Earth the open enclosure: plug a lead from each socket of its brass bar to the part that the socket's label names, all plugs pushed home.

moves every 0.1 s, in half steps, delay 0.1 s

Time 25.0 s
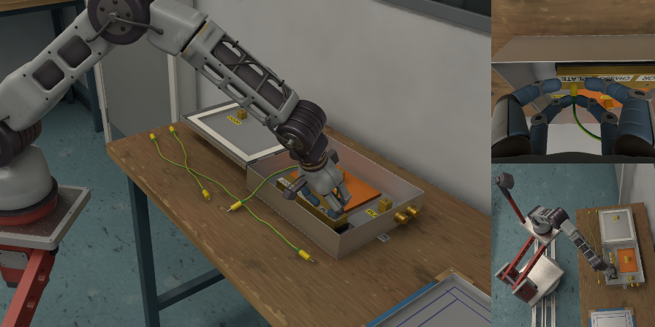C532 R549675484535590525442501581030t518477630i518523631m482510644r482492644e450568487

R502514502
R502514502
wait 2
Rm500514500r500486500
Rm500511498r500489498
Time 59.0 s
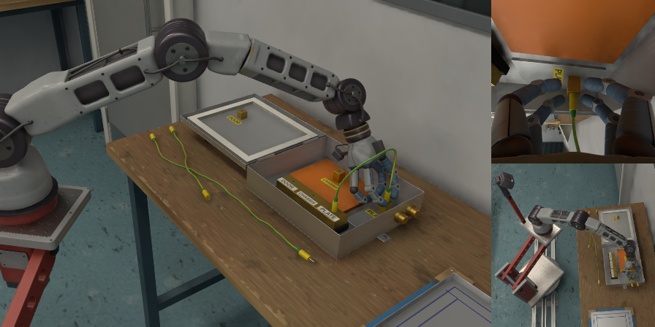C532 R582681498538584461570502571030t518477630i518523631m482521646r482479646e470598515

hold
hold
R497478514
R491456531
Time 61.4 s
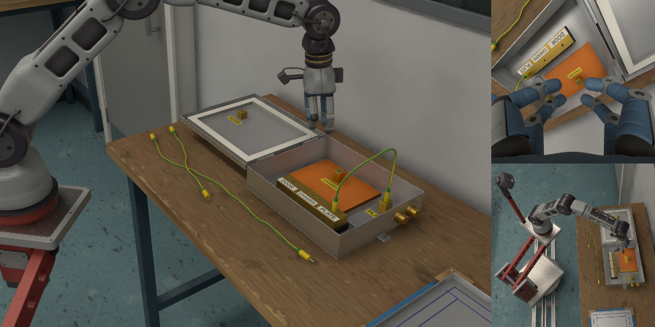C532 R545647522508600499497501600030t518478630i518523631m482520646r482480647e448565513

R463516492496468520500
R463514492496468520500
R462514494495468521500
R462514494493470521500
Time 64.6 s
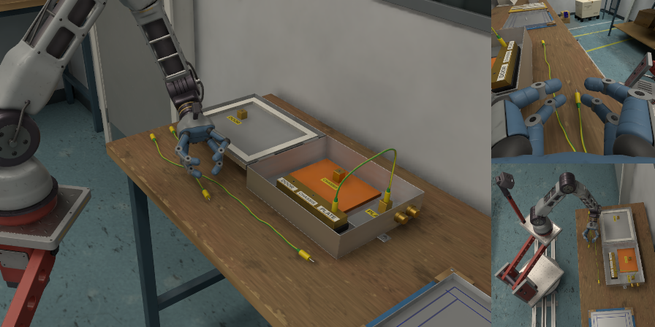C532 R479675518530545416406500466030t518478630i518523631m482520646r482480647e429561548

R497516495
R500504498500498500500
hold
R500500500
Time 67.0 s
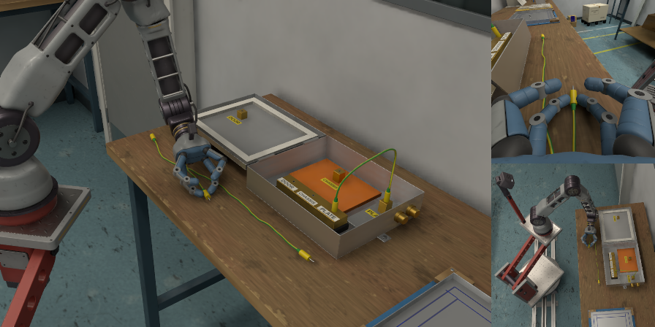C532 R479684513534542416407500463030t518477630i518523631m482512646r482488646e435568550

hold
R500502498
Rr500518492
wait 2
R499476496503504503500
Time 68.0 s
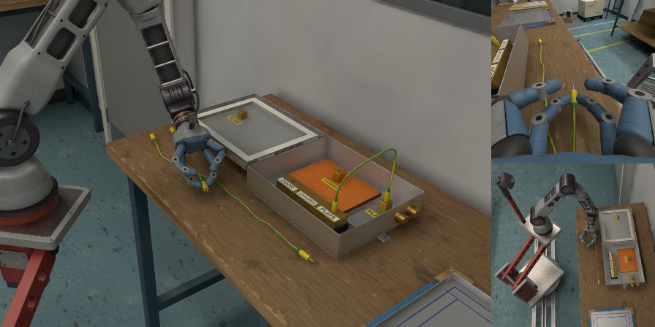C532 R478672510526550418405500470030t518477630i518523631m482512647r482489647e425553537

R495406439525524507500
R496406434527524506500
R496408434528524504500
R497412430528526502500
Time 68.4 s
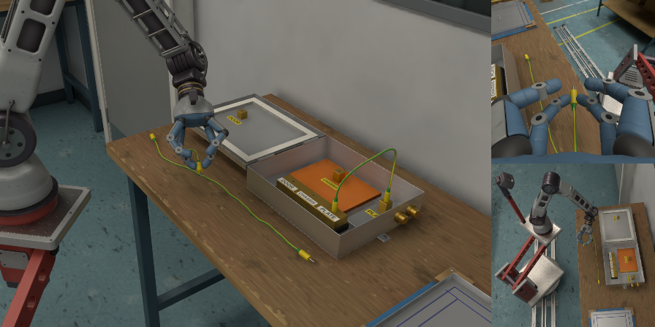C532 R476653497510567426401500487030t518477630i518523631m482512647r482489647e408541517

R499416430528526502500
R501418431526524502500
R502422435527524500500
R507428438529526498500
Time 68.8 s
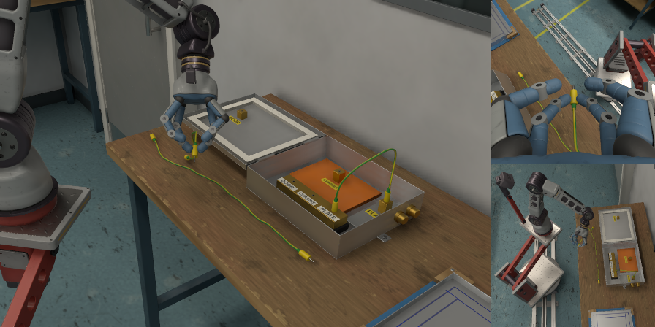C532 R476637485498579439400500503030t518477630i518523631m482512647r482489647e398537509

R512434443529526496500
R522444454528524494500
R530454464528524494500
R542470476528524494500
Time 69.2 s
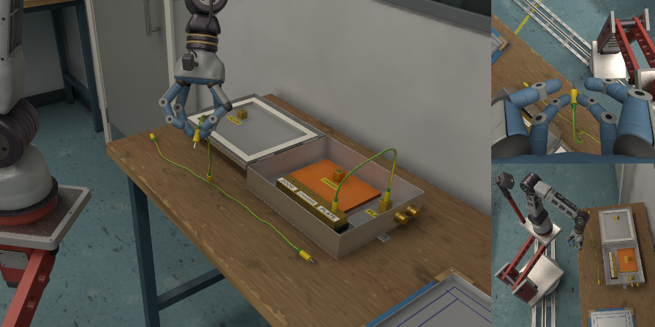C532 R478623474491591459402501522030t518477630i518523631m482512647r482489647e394536503

R551484491526524491500
R560500505527524489500
R568510515527524488500
R575522524525524487500
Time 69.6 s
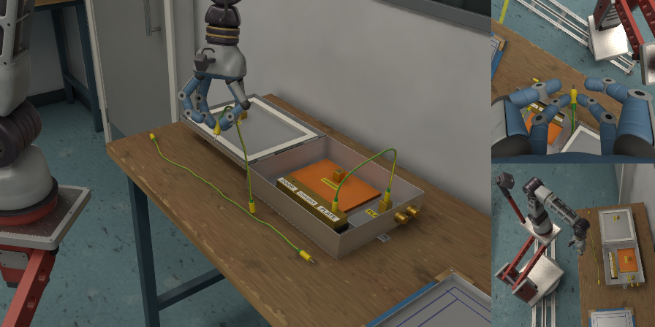C532 R489619472492598480408500540030t518477630i518523631m482512647r482489647e403538499

R577530533526526485500
R579536540526524483500
R581542542525524481500
R582548545523524480500
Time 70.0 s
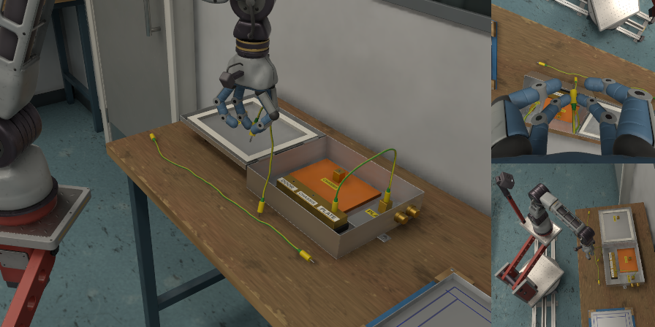C532 R506625479500600500417500556030t518477630i518523631m482512647r482489647e415543496

R582552547523524480500
R580556548523522480500
R576562547521522480500
R568572544519522480500
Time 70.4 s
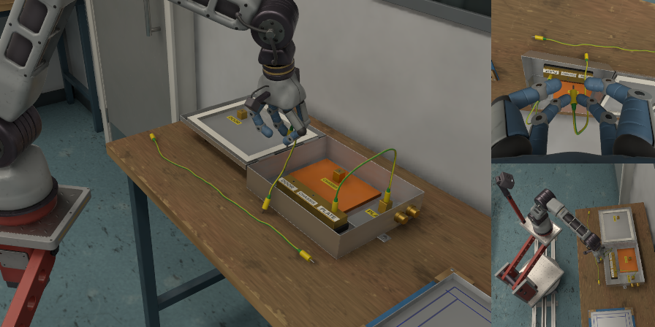C532 R526637490517597517430500571030t518477630i518523631m482512647r482489647e428549495

R559582539516520481500
R543590530512516482500
R528594520509510488500
R514586511506506493500
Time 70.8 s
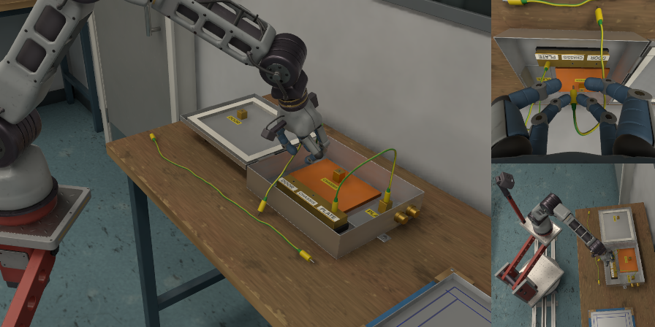C532 R538655497531592523440500580030t518477630i518523631m482512647r482489647e436555495

R505576505503504497500
R500556502501502496500
R498542500
R498522500
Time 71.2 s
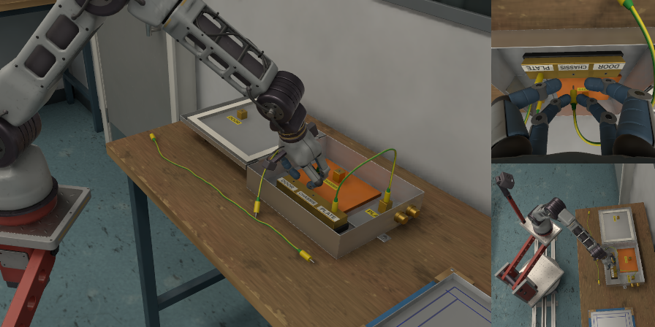C532 R539669498534591524442500582030t518477630i518523631m482512647r482489647e441558494

R500508500
hold
hold
hold
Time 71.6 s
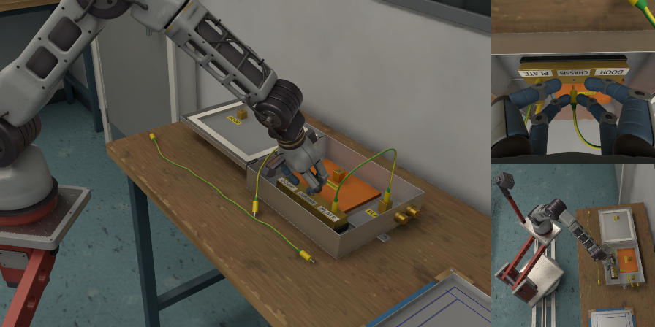C532 R539671498534591524442500582030t518477630i518523631m482512647r482489647e442559494

R493504496
R487506493
R491504494
hold
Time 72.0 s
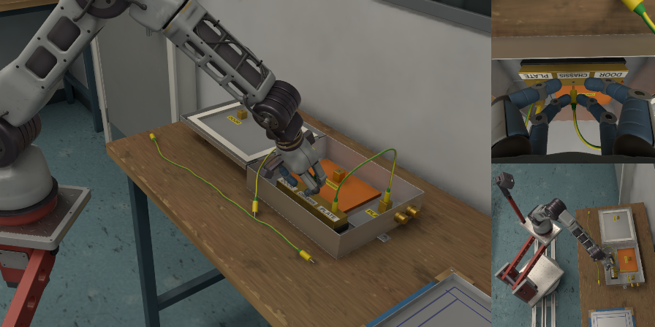C532 R537672497534591524442500582030t518477630i518523631m482512647r482489647e441559494

hold
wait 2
R500504500502500500500
R500508500
R500510500
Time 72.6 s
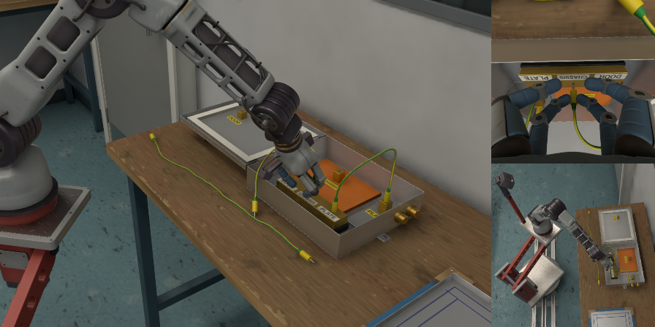C532 R537673497534591525442499582030t518477630i518523631m482512647r482489647e441559494

R502506502
R503504503
R503502503
hold
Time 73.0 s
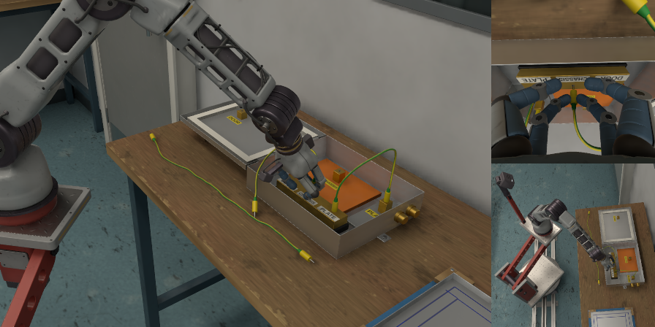C532 R538674497534591525442499582030t518477630i518523631m482512647r482489647e442560494

R502500500
R502502500
R500506500
R500508500
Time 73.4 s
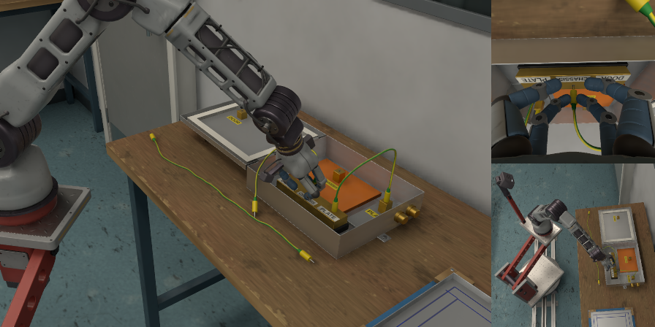C532 R538674498534591525442499582030t518477630i518523631m482512647r482489647e442560494

R500510500
R500512500
R498512500
R498510500
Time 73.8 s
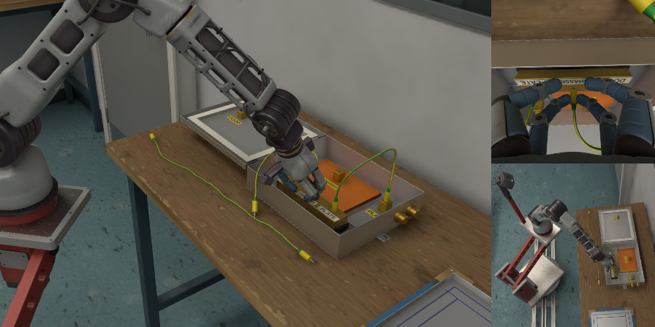C532 R538676498535590525442500582030t518477630i518523631m482512647r482489647e443561494

hold
hold
Rm500511500r500487500
Rm500514499r500487499
Rr500488498
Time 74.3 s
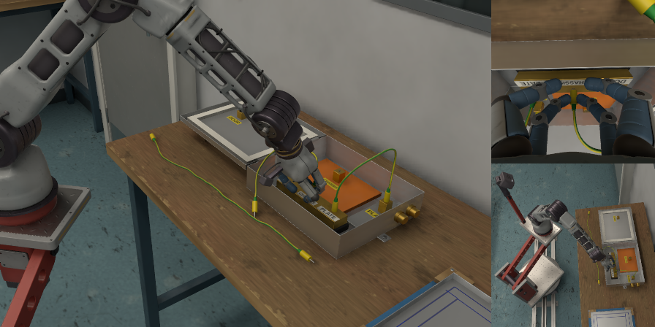C532 R538676497535590525442500582030t518478630i518523631m482513647r482489647e443561493

Rr500492500
Rm500499501r500499501
Rm500496501r500502501
Rm500495501r500504501
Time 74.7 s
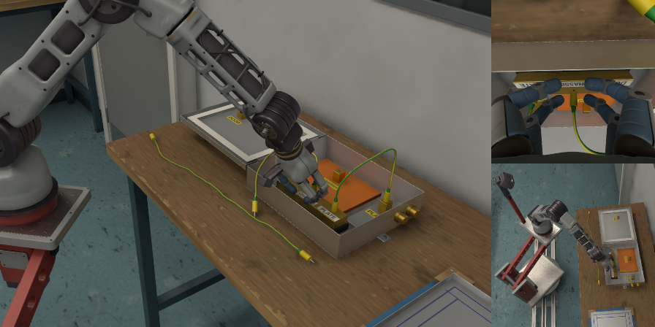C532 R538677497534591525442499582030t518477630i518523631m482524647r482477646e444561493

Rm500496500
hold
Rr500501500
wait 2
R502490500
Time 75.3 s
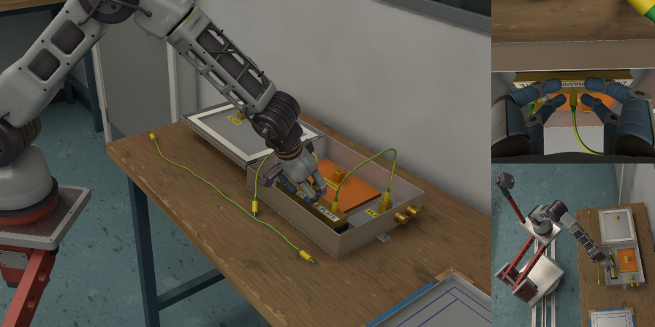C532 R538677498534591525442499582030t518478630i518523631m482520647r482480647e444561493

R504482501
R503478503
R503480503
R502486500
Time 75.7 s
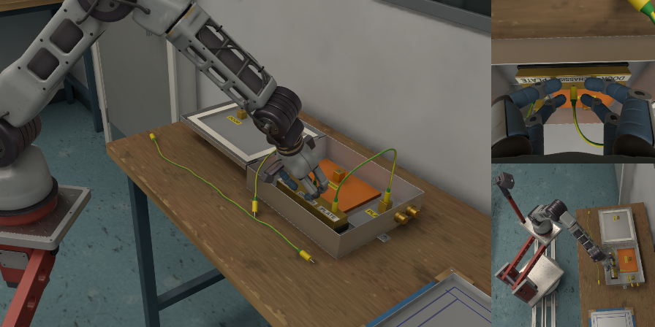C532 R539673498534591525442499582030t518478630i518523631m482520647r482480647e442560494

hold
hold
hold
Rm500483496r500517496
hold
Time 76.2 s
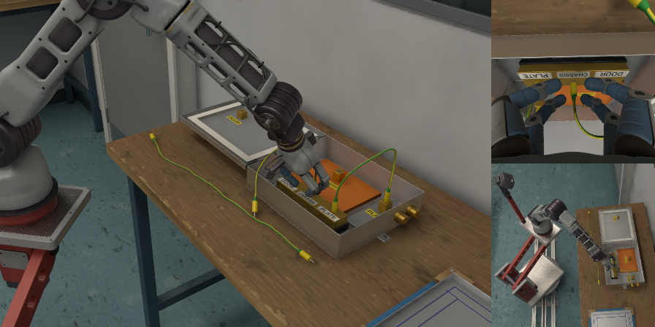C532 R539672498534591525442499582030t518477630i518523631m482520647r482480647e442560494

hold
Rm500490497r500509497
Rm500485494r500515495
Rm500479491r500520492
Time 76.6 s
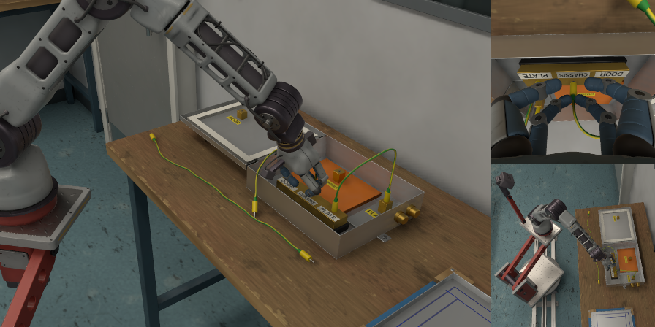C532 R539672498534591525442499582029t518478630i518523631m482509645r482491645e442560494

Rm500478489r500521491
Rm500476487r500523488
Rr500524487
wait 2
R500510500
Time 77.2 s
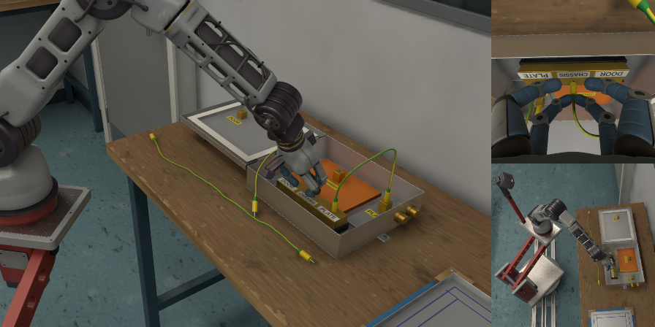C532 R539672498534590525442499582030t518478630i518523631m482509646r482492646e442560494

R502518500
R502524502
R502528502m500492496r500508496
R502532502m500486493r500512494
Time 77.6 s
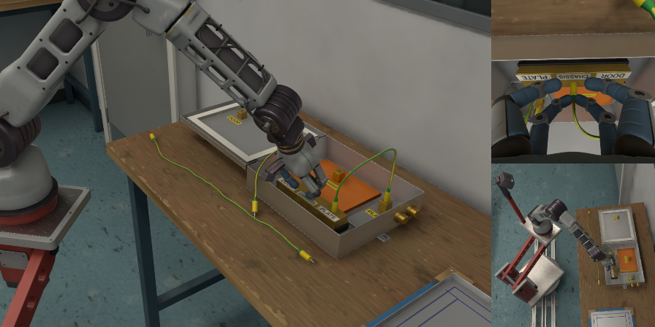C532 R539674498535590525442499582030t518477630i518523631m482509645r482492645e443560494

R502534502m500481490r500516491
R502528502m500478490r500520489
Rm500480492r500521490
R500520500m500482494r500520491
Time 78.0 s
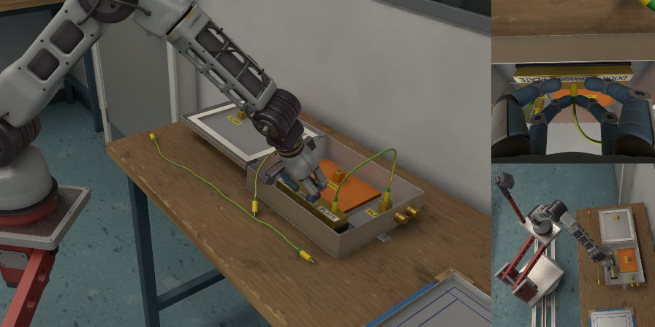C532 R539675498536590526442500582030t518477630i518523631m482510643r482492643e443561494

R500514500
R500514500
R500514502
hold
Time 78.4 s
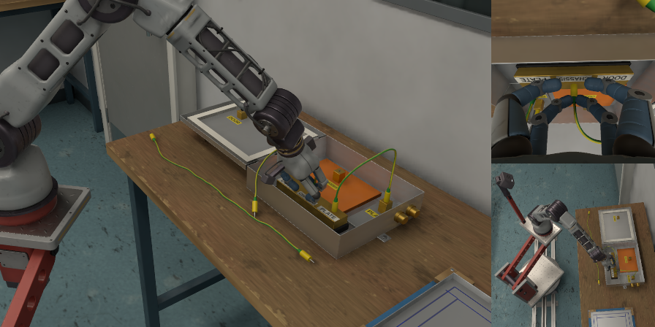C532 R539675498535590526442499582030t518477630i518523631m482510644r482492644e443561493

hold
Rm500514499r500486499
Rm500511498r500489498
Rm500511497r500489497
Rm500511499r500487499
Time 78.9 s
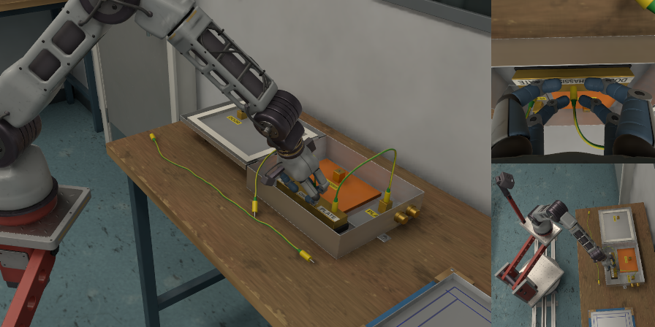C532 R539677498534590525442499582030t518477630i518523631m482519642r482483642e444562494

Rm500503503r500495503
Rm500499504r500499504
Rm500496504r500503504
Rm500496502
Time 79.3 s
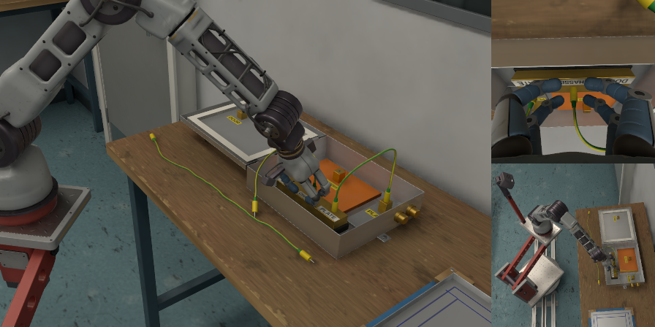C532 R539677498534591525442499582030t518477630i518523631m482522646r482478645e444562494

hold
Rr500501501
hold
hold
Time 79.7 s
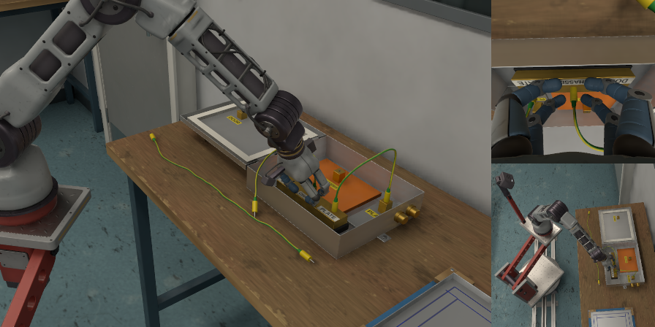C532 R539677498534591525442499582029t518478631i518523631m482520646r482480646e444562494

R492478490
R483452482
R477428473
R472418469498498502500
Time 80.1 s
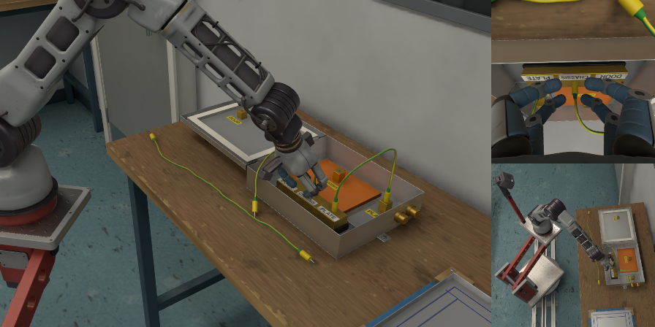C532 R537670496534590525442499582030t518478630i518523631m482520646r482480647e441559493

R466408466496498501500
R464408470493496503500
R459412473487494505500
R453420480480490508500
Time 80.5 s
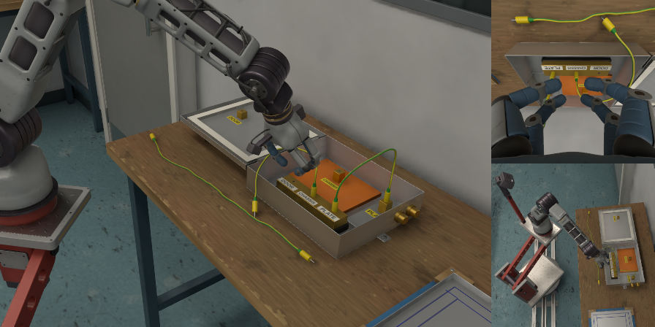C532 R528649488532592521440503580030t518477630i518523631m482520646r482480647e426548493

R454444496474488509500
R455470509468486507500
R457490517466486507500
R457498519464488506500
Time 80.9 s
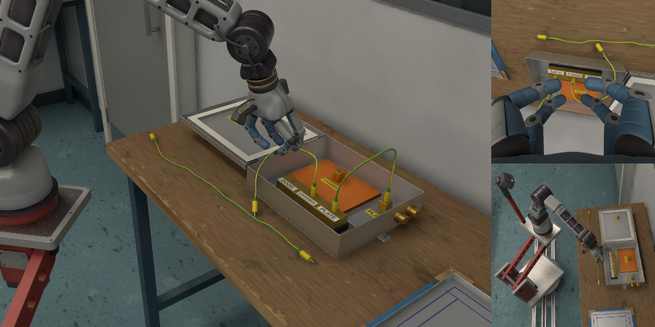C532 R519641488527596505433515572030t518477630i518523631m482520646r482480647e418544497

R456504521464490504500
R455502521465490501500
R453502520464490498500
R448504521463490500500
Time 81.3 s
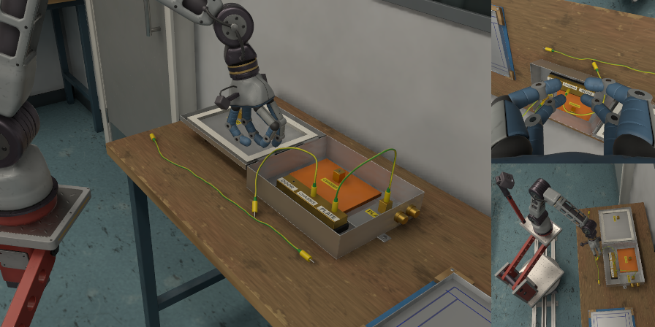C532 R508641492526594479426533559030t518477630i518523631m482520646r482480647e408539504

R450512522464490498500
R453526518464492496500
R462554516468494495500
R470582514474496496500
